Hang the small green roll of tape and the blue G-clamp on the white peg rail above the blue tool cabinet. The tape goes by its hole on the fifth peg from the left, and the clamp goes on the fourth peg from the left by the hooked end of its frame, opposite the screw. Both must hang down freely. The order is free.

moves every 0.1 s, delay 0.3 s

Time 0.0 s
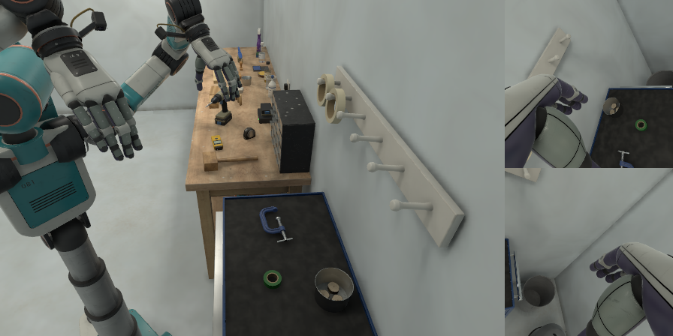C537 R445569364500600500576500434093t515490622i521603619m504605623r487605619l472601598e361556342 L476590454500600500425500566093t515510622i521397619m504395623r487394619l472399598e431591530

hold
L499506500t500496500i500503501m500504500r500504500l500502501
L497515499t500495500i500504501m500505500r500505500l500503502
L498525496m500505500r500505500
L501535493t500495500i500503501m500505500r500504500e512532502
R499499500 L505542490t500495500i500501500m500505500r500505500l500503501e502521504
R499499500 L508545487l500503502e492509508
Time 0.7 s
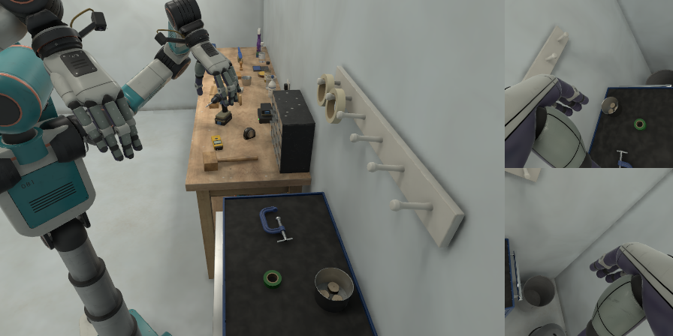C537 R446569364500600500576500434093t515490622i521603619m504605623r487605619l472601598e361556342 L475599453500600500425500566090t515505622i521401620m504400623r488400620l472401600e434598530

L510546485i500501500
L512546485i500500501m500501500l500499500
L515547484t500499500i500503501l500501501
L516546484i500504501
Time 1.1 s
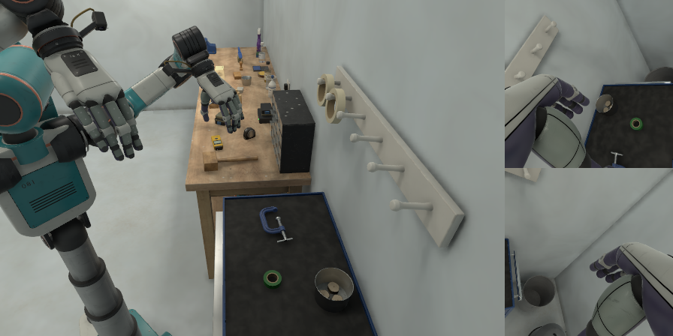C537 R445569364500600500576500434093t515490622i521603619m504605623r487605619l472601598e361556342 L479616447500600500425500566083t515501622i521402620m504404623r488404620l472404601e433604532

L517546483i500503501
L517545483
L517545483
L518545483
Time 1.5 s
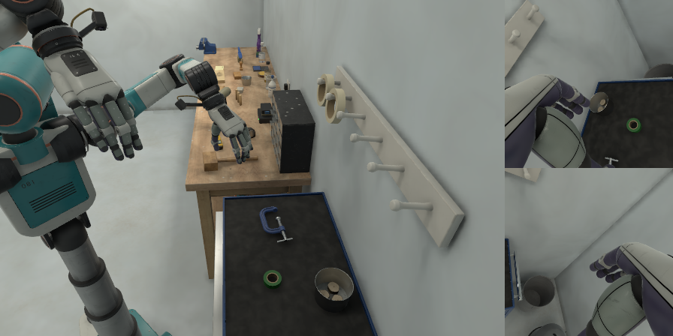C537 R445569364500600500576500434093t515490622i521603619m504605623r487605619l472601598e361556342 L487640439499600500425499566080t515500622i521405621m504404623r488404620l471405602e436606531

L519545483
L519545484
L518545484
L518545484
